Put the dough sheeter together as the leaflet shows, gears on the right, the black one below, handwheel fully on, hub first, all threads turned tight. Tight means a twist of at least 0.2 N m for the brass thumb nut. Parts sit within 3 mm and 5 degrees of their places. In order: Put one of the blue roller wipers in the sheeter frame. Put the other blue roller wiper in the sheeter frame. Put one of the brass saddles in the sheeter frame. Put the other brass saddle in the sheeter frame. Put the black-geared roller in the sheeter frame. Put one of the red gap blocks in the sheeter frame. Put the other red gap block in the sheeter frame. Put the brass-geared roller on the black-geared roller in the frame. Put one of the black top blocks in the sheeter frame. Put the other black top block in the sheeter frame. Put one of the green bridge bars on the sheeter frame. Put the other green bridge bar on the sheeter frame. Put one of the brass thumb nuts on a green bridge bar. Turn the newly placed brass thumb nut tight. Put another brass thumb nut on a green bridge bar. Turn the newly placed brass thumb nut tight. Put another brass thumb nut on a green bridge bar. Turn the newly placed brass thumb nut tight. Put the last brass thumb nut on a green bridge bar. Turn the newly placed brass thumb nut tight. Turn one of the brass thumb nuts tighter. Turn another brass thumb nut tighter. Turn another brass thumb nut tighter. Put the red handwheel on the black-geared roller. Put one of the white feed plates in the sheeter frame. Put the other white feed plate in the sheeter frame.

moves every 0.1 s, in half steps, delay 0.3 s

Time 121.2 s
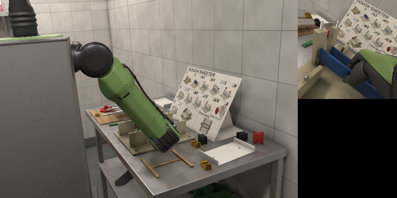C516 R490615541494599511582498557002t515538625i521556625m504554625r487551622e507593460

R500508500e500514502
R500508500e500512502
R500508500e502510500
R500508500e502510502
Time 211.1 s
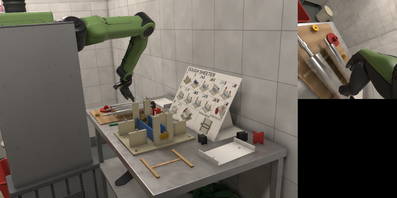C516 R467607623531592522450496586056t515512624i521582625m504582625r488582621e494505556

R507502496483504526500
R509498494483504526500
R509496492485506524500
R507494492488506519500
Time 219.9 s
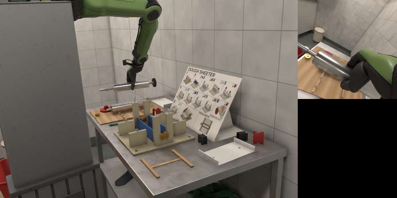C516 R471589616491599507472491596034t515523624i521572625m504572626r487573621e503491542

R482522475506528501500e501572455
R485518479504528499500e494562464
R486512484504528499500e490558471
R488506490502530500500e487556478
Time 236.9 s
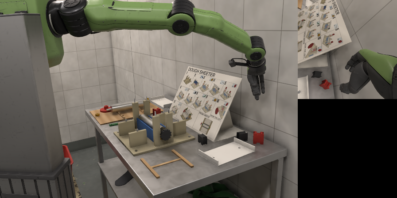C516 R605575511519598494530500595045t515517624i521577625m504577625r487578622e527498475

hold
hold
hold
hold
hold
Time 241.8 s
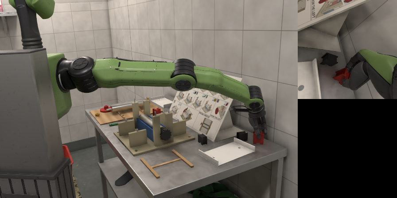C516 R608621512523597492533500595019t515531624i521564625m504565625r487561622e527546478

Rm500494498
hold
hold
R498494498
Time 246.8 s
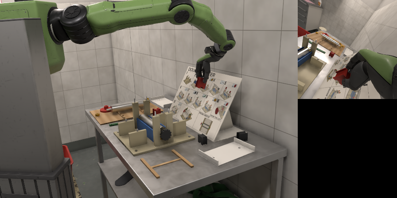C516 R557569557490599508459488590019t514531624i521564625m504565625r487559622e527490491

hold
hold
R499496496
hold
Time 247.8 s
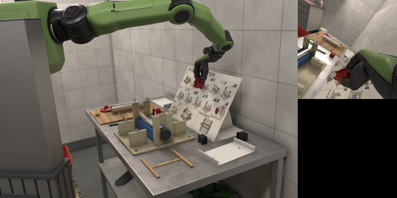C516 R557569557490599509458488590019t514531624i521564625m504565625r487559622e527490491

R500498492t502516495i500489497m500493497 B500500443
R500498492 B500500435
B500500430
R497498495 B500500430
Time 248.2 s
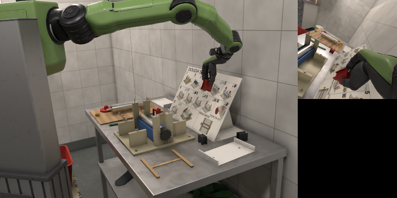C516 R566569536492599510470488595019t515531624i521564625m504565625r487559622e528490474

B500500432
B500500438
B500500447
R496498501 B500500460
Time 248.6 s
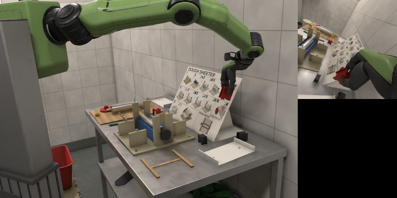C516 R575569498494599512491488599019t515531624i521564625m503564625r487559622e525490446

B500500474
R497498503 B500500489
R497498505
hold
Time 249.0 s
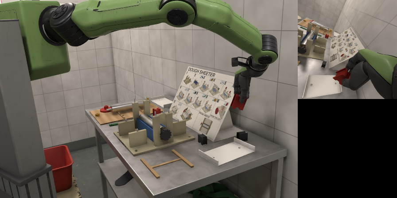C516 R577569475495599513504488599019t515531624i521564625m503564625r487559622e520490430

hold
hold
hold
R495496497
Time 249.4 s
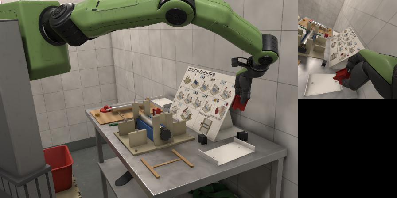C516 R577569475496599512504488599019t515531624i521564625m503564625r487559622e520490430

R496490499e500490500
R498484498e500484500
R496488499e500488500
hold
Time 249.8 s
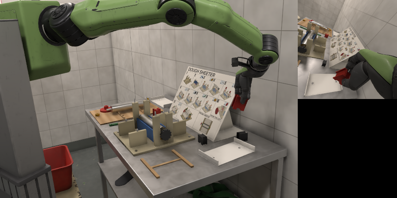C516 R577568475495599512504488599019t515531624i521564625m503564625r487559622e520489430

hold
hold
hold
R484506520500496498500
R468514544502492498500
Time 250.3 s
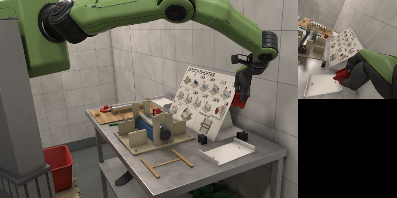C516 R577567475495599512504488599019t515531624i521564625m503564625r487559622e520488430

R452518563501488496500
R440520574501484494500
R433518578500484492500
R428514575502484491500
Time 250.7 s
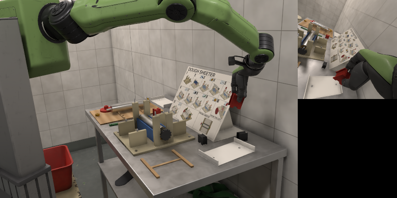C516 R574568480496599512501488599019t515531624i521564625m503564625r487559622e520487430

R423510570502484491500
R418506565500484492500
R414502559500486492500
R412498556502486489500
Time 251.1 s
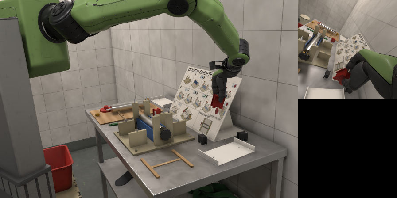C516 R560573497500599512489488599019t515531624i521564625m503564625r487559622e521483434

R406494551501484487500
R403490543499484488500
R401488533499484488500
R398490522499484488500t500515495
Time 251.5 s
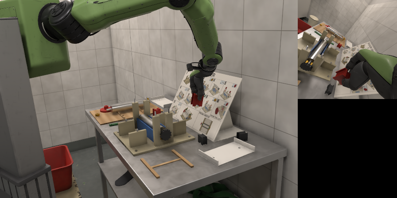C516 R540574513507599512475490596019t515531624i521564625m503564625r487559622e521477439

R409500505499486488500
R425508492498490488500
R443512483496492493500
R462512484497494495500
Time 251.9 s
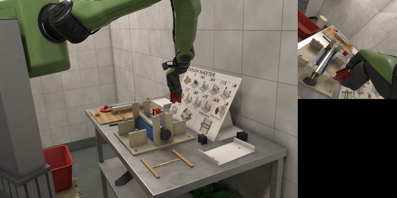C516 R519572520515598512463494593019t515531624i521564625m503564625r487559622e521472443

R481506490
hold
R499500496
hold
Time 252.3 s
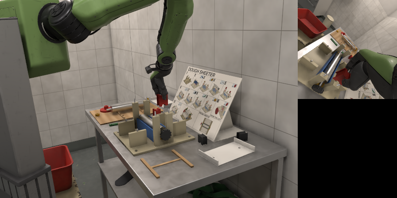C516 R508575518521597511458499591019t514530624i521563625m503564625r487559622e522473445

hold
R501500496498502500500
hold
R501500496500502500500
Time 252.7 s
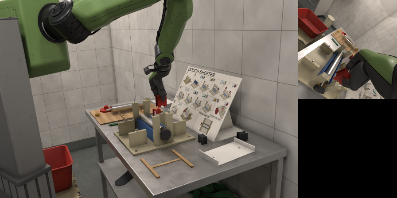C516 R508575518520597511458498591019t514530624i521563625m503564625r487559622e522473444

hold
hold
hold
R500500498t502516496
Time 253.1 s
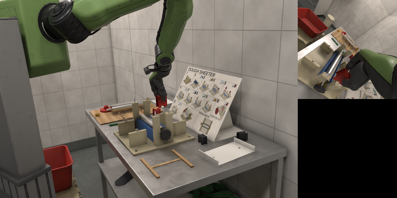C516 R509576518520597510459499591019t514530624i521563625m503564625r487559622e522473445

R500508498e500508502
R497524497e500524502
R497538497e500538502
R500542498e500542502
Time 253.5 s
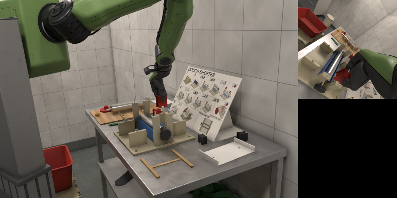C516 R509576518520597510459499591019t515530624i521563625m503564625r487559622e522474445

R500534498e500534502
R500518498e500518502
hold
hold
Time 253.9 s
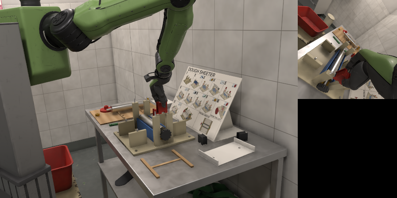C516 R509584517520597510459499591019t515530624i521563625m503564624r487559622e522482445

hold
hold
hold
R499504496
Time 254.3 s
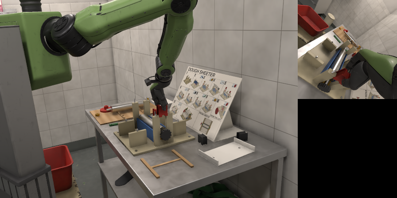C516 R509586518520597510459499591019t515530624i521563625m503564624r487559622e522483445

R497516497e500518502
R497532497e500532502
R500546498e500542500
R500554498e502548500
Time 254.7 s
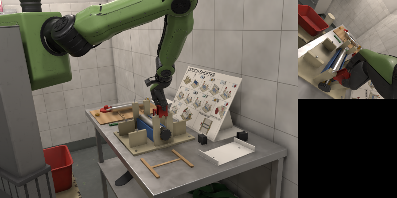C516 R509587517520597510459499591019t515530624i521563625m503564624r487559622e522485445

R500552498e500546500
R500550498t501515495i499488496r501496499e500544500
R500546498e500542502
R500538500e499538504
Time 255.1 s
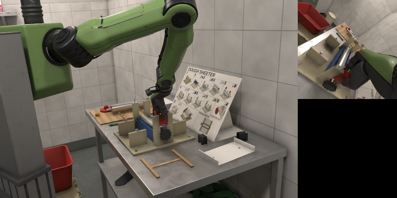C516 R509596517520597510459499591019t515531624i521564625m503565625r487562622e522492444

R500522498
hold
hold
hold
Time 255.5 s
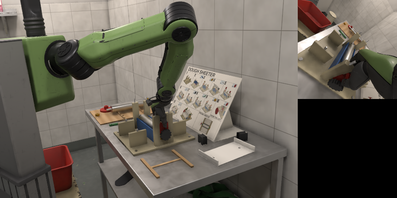C516 R509605518520597510459499591019t515530624i521563625m503564624r488560622e522502445

Rt502516495i500489497m501495499
hold
Rt502515495i500490497r500496498
Rt501507499i500496499m500498499r500498499
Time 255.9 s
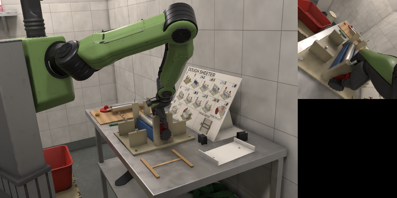C516 R509605518520597510459499591019t515530624i521563625m504564625r488561622e522503445

Rt500499500i499500500m499500500r500501500
Rt500498500i499502500m499502500r500502500
Rt500497500i500503500m500503500r500503500
R500500498t500496500i500504500m500504500r500503500
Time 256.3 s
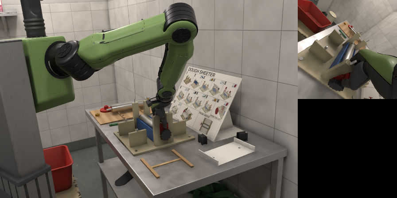C516 R509605517520597510459499591020t515529624i521564626m504565625r487562622e522503445

Rt500495500i500505500m500505500r500510500
Rt500496500m500503500r500508499
hold
hold
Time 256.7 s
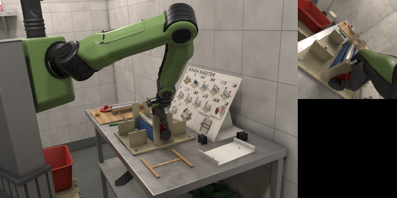C516 R509605517520597510459499591028t515526624i521568626m503569625r487565622e522503445

hold
Rm501501500
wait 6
R501500496
hold
hold
hold
R500494498
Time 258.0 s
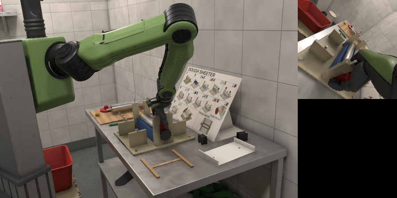C516 R509606517520597510459499591034t514523624i521571626m504572625r487572621e522503445

R500482498e500482502
R499466496e500468502
R497454497e500456502
R497446495e498450502
R499444494e498450502
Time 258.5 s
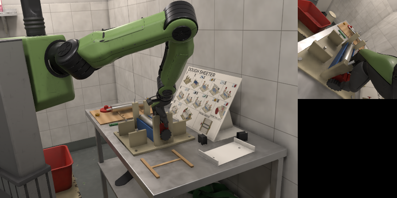C516 R509602518520597510459499591034t515523624i521571626m504572625r487572621e522499445

R501448494e498454502
R500450492e500456502
R500452492e500456500
R500452492e500456500
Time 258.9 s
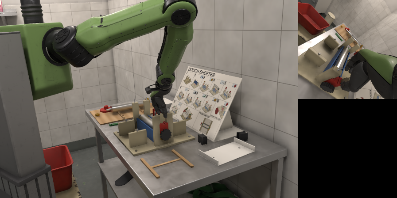C516 R509592518520597510459499591034t515523624i521571626m504572625r487572621e522491445

R500452492e500456500
R500454492e500458500
R500464492e502462498
R498478492e502478498
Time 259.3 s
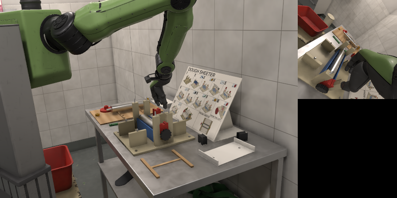C516 R509582518520597510459499591034t515523624i521571626m504572625r487572621e522481445

hold
hold
hold
hold
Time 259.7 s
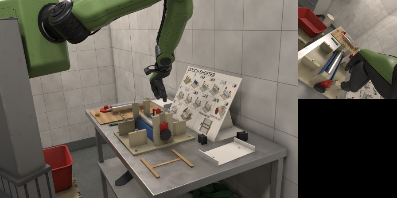C516 R509576517520597510459499591034t515523624i521571626m504572625r487572621e522473445

hold
B500500502
B500500511
B500500525
B500500539
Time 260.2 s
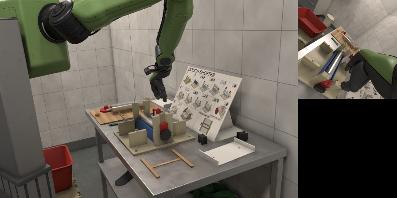C516 R509576518520597510459499591034t515523624i521571626m504572625r487572621e522473445

B500500550
B500500560
B500500566
B500500571
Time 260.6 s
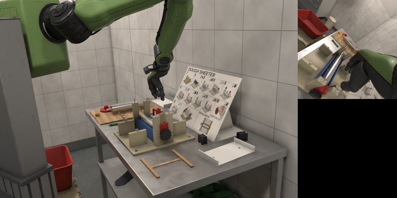C516 R506576524520597512453499588034t515523624i521571626m504572625r487572621e523473453

B500500573
B500500574
B500500571
R499496496 B500500565
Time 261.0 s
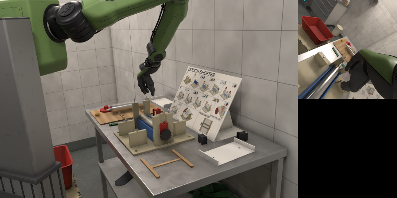C516 R494576545517597515437499578034t515523624i521571626m504572625r487572621e525473478

B500500557
R501498496 B500500548
R501500496 B500500536
B500500523
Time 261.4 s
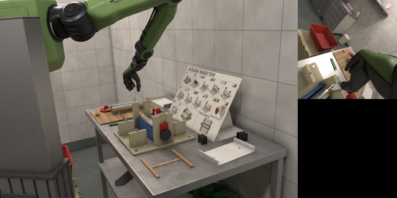C516 R476576564513597518422499562034t515523624i521571626m504572625r487572621e521473506

B500500510
hold
hold
R519498512498508500500t500494500i500506500m500505500r500505500 B500500500
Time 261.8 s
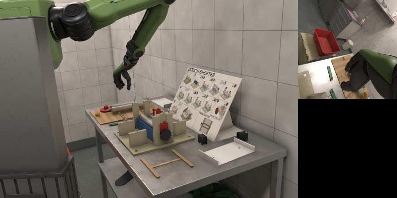C516 R465576573511597520415499553034t515523624i521571626m504572625r487572621e517473520

R540496534495516503500
R556492551491524506500
R568486561489528506500
R571476563491530506500
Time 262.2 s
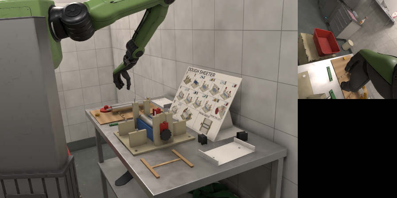C516 R467576574511598519416499554036t515522624i521572626m504573625r487574621e516473521

R568468561493532506500
R566462560493532508500
R565456558493530508500
R561450557495530507500
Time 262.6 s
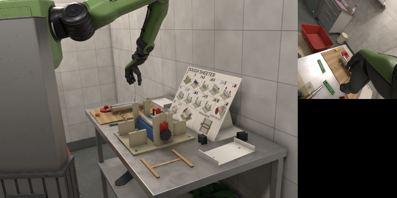C516 R480573587510599510428500570045t514517624i521577626m504577625r487577621e513469524

R557446555495528507500
R548446545497526507500
R538452535499522506500
R528462525499516504500
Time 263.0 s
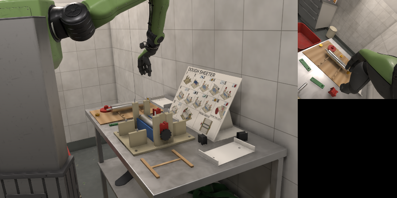C516 R496562602504600502449500586045t514517624i521577626m504577625r487577621e509463529

R520472516498510502500
R509486506
R502496500500502500500
hold
